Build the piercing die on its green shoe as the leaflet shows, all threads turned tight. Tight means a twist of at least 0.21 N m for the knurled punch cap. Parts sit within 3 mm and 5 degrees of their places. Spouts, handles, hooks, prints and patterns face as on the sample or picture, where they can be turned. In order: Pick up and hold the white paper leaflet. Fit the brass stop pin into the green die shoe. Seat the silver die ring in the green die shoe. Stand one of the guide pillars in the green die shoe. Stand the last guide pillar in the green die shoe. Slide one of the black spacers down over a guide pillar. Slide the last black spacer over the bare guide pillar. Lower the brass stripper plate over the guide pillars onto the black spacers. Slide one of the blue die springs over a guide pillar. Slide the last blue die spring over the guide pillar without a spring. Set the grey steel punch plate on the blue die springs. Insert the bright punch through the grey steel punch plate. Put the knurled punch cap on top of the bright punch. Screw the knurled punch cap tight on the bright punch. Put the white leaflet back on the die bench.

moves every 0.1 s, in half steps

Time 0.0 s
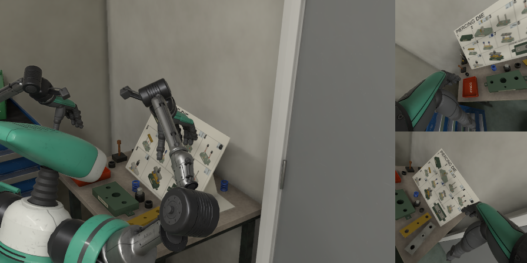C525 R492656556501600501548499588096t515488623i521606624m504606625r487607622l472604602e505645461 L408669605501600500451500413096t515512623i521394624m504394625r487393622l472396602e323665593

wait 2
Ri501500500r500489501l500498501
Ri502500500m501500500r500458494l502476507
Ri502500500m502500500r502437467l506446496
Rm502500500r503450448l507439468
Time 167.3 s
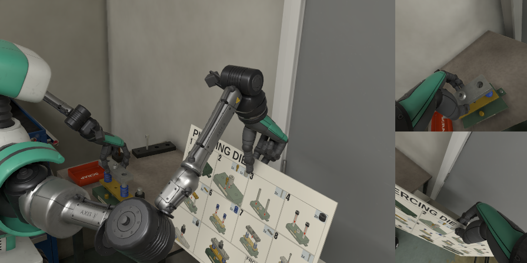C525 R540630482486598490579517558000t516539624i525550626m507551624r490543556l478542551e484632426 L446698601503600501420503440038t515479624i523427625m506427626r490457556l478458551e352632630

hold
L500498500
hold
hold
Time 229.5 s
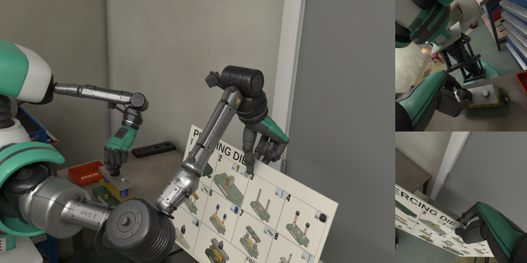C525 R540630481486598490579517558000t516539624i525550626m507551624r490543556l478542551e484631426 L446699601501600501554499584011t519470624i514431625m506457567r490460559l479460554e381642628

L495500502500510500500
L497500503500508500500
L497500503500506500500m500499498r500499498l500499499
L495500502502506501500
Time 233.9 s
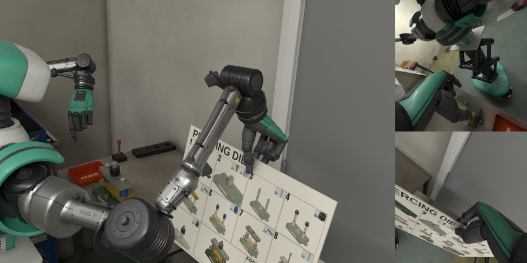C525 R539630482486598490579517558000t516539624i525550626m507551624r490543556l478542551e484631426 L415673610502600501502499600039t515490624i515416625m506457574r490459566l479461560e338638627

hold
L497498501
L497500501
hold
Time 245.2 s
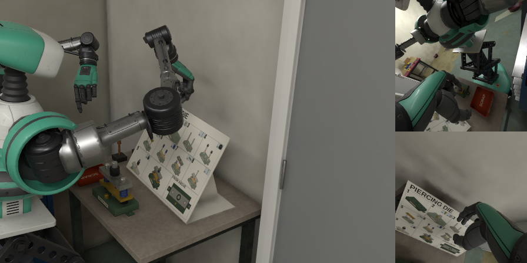C525 R493646626485599492586517549030t515524624i523569625m506569625r490540566l479539560e487622537 L412665649501600501501499600039t515490624i515416625m506457574r490459566l479461560e335636666

R463486479502500496500
R477492487502500496500
R488496492
hold
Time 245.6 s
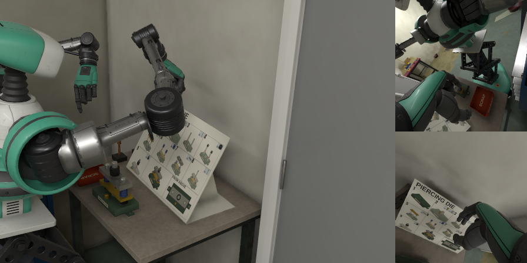C525 R486644622489599494586513549030t515524624i523569625m506569625r490540566l479539560e488621535 L412665650501600501501499600039t515490624i515416625m506457574r490459566l479461560e335636666

hold
hold
hold
hold
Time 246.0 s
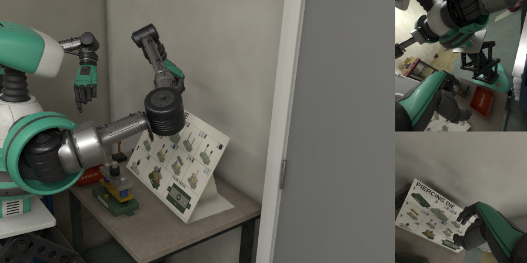C525 R486644622489599494586513549030t515524624i523569625m506569625r490540566l479539560e488621535 L412665650501600501501499600039t515490624i515416625m506457574r490459566l479461560e335636666

R500500500
hold
hold
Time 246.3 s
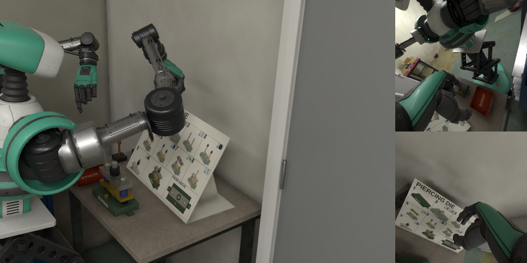C525 R486644622489599494586513549030t515524624i523569625m506569625r490540566l479539560e488621535 L412665650501600501501499600039t515490624i515416625m506457574r490459566l479461560e335636666

R500500500
done
